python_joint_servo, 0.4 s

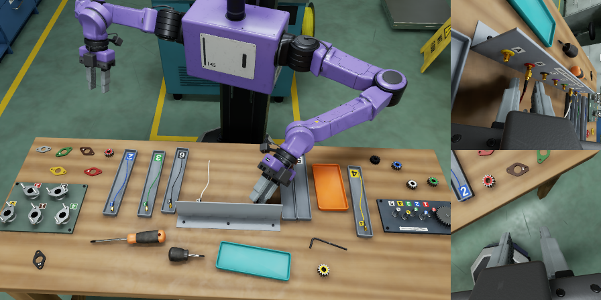R joints 129 86 82 128 -43 -119 83, 419 -330 153, 37 0 -93, 0 -100 0, 38. L joints 95 79 81 123 -114 -41 107, 576 251 41, 77 -31 -55, 22 -68 70, 20. Torso joints 565. Base. Camera 1128 357 950, -59 -22 -78, -34 94 0
right.servo_j([2.260, 1.495, 1.428, 2.234, -0.746, -2.080, 1.451])
right.gripper.move(0.038)
left.servo_j([1.653, 1.382, 1.408, 2.146, -1.985, -0.717, 1.866])
left.gripper.move(0.020)
torso.move(0.565)
base.move(0.000, 0.000, 0.000)

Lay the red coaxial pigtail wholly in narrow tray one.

left.servo_j([1.653, 1.384, 1.407, 2.150, -1.987, -0.717, 1.867])
left.gripper.move(0.000)
